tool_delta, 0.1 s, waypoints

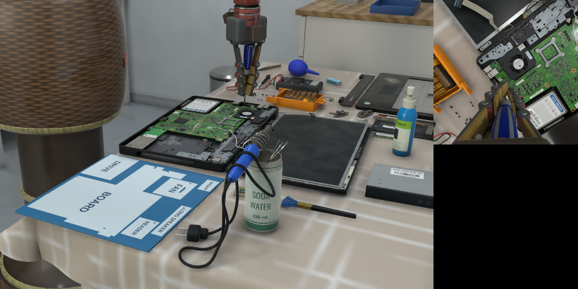R 74 395 1308, 0 100 0, -83 0 -55, 11. Base. Camera 457, 0 39 92, 100 -1 0

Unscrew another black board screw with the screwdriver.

R499499502499500416492 B500500500
